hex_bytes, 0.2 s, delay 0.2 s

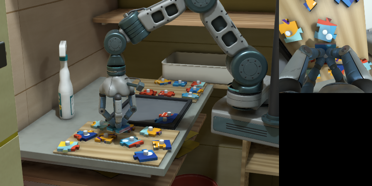R -78 541 1411, 0 100 0, -99 0 -11, 9, tips 0 -14 157, 15 0 157, 0 14 157, -13 0 157. Base. Camera 614, 0 30 95, 100 2 0

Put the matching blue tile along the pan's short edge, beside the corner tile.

5BC72880E7FC817BFEFFF800800800800800800800800800800800800800800800
